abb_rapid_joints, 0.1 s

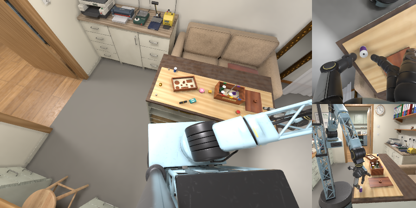R joints 82 56 4 87 -1 39 -120, 212 -723 87, 5 5 -100, 76 65 7, 39, tips 0 -33 176, 30 119 162, 0 30 178, -30 125 157. Torso joints 662. Camera 1 201 951, 43 -2 -90, -5 -100 0
MoveAbsJ [82.3,56.1,4.4,87.0,-0.7,39.2,-119.7], vmax, fine, tool0;
g_MoveTo 39.5;
Set_thumb [0.0,-32.7,175.8];
Set_index [30.3,119.3,161.7];
Set_middle [0.0,30.1,178.1];
Set_ring [-30.3,124.7,157.0];
Set_torso [661.5];

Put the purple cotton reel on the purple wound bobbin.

MoveAbsJ [82.2,57.3,4.4,86.7,-0.8,38.3,-119.7], vmax, fine, tool0;
g_MoveTo 30.9;
Set_thumb [0.0,-27.7,175.8];
Set_index [30.3,123.9,157.4];
Set_middle [0.0,25.1,178.1];
Set_ring [-30.3,124.0,157.2];
